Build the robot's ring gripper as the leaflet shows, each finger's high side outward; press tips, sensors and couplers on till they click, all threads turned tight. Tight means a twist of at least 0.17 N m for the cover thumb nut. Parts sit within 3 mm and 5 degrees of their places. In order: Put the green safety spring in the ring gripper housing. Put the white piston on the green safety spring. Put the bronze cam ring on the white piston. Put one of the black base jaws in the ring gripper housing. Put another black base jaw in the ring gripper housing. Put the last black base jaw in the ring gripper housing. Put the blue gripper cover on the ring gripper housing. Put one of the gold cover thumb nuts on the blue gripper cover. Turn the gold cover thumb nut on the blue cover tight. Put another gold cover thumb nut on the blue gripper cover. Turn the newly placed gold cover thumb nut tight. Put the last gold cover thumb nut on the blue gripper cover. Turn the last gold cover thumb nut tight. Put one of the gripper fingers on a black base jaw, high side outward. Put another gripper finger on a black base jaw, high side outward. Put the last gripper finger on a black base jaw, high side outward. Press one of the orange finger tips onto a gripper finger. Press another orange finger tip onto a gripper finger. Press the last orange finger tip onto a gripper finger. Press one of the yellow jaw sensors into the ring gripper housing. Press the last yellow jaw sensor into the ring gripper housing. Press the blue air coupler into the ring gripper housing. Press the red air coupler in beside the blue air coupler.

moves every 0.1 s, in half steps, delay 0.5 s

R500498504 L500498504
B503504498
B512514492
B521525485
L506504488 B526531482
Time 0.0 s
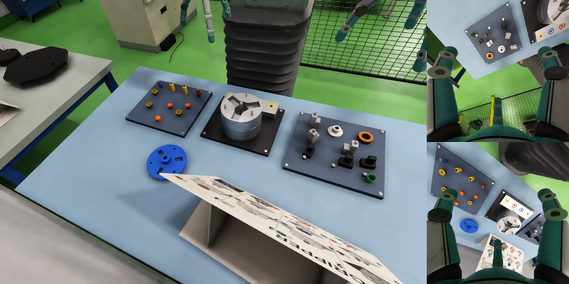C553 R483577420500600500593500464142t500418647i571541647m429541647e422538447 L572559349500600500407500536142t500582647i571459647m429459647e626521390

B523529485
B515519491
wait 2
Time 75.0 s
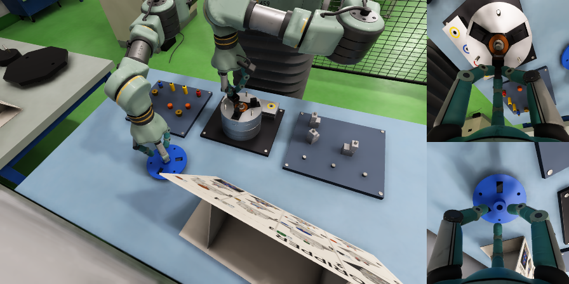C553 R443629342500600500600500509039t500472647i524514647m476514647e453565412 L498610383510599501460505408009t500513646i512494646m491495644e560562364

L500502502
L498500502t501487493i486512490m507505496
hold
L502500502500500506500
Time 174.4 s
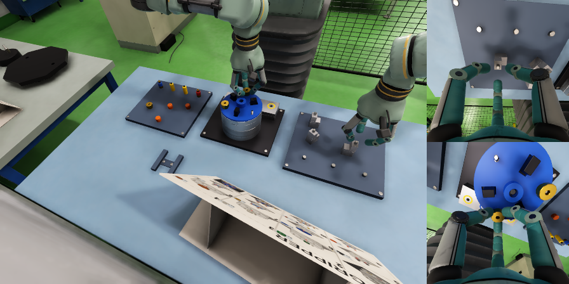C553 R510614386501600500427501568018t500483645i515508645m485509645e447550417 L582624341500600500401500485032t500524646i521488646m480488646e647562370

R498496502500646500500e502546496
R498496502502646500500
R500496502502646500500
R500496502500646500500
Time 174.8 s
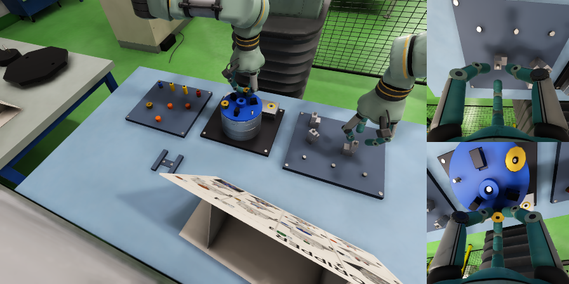C553 R510614386500600500495500600018t500483645i515508645m485509645e447554417 L582624341500600500401500485032t500524646i521488646m480488646e647562370

R500496504500646500500
R500496504500646500500
R500496502500646500500
R500494502502646500500
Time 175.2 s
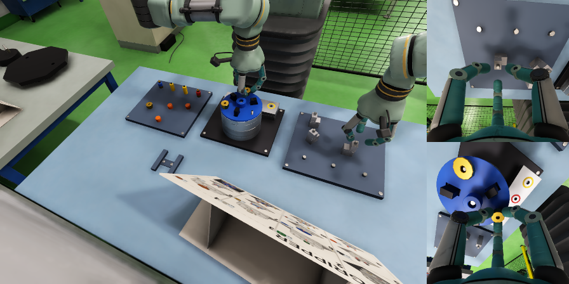C553 R510614386500600500566499575018t500483645i515508645m485509645e447561416 L582624341500600500401500485032t500524646i521488646m480488646e647562370

R498494502502642500500
R498496502500620500500
R498496502500590500500
R500494502500556500500t500519490i474488483m524484483
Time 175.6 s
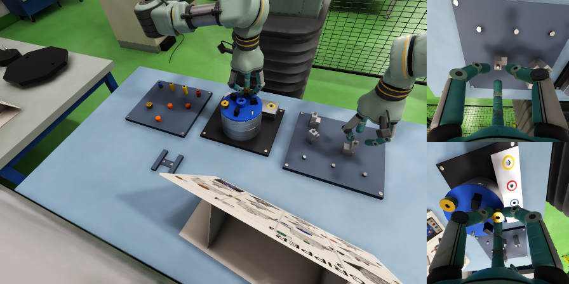C553 R510614386501600500599499517018t500483645i515508645m485509645e448568416 L582624341500600500401500485032t500524646i521488646m480488646e647562370

Rt500516492i477490486m521485486
Rt500514493i480492488m518487488
hold
Ri480491489
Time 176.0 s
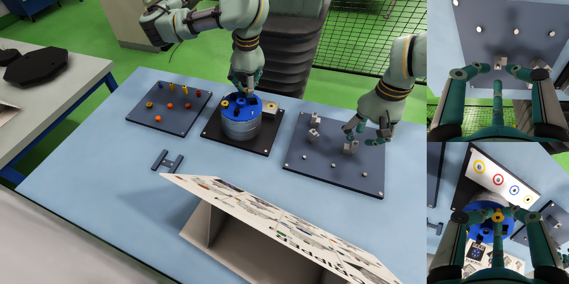C553 R510614386501600500582500443018t500483645i515508645m485509645e449573416 L582624341500600500401500485032t500524646i521488646m480488646e647562370

hold
Rt500511495i485493492m515491492
R498492504t500504499i495498498m505497498
R498488504t500499500i501500500m499500500
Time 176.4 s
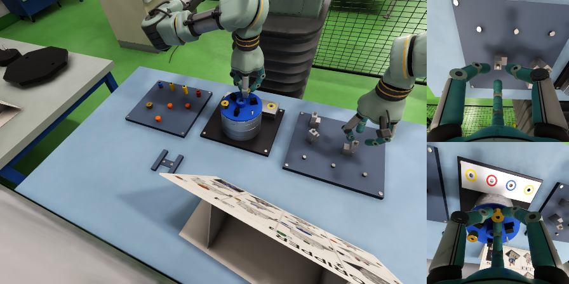C553 R510614386501600501575500434019t500482645i515508645m484508646e449574416 L582624341500600500401500485032t500524646i521488646m480488646e647562370

R498486504t500498500i502501500m498501500
R498486502500498500500t500498499i502501499m498501499
R498490504500484500500
R500494504500464500500e500492498
R500498504500428500500t500499501i502501501m498501501
R500498502498396500500t500498501i502502501m498502501
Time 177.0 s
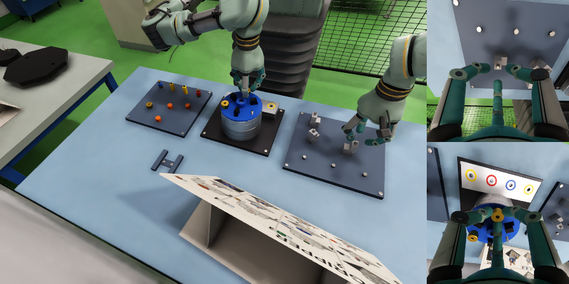C553 R510614386501600500575500434022t500481646i517509646m483509646e449574416 L582624341500600500401500485032t500524646i521488646m480488646e647562370

R498498502498374500500t500498501i502502501
R498496504498362500500
R498498504500356500500
R500498504500354500500t500499500e492460502
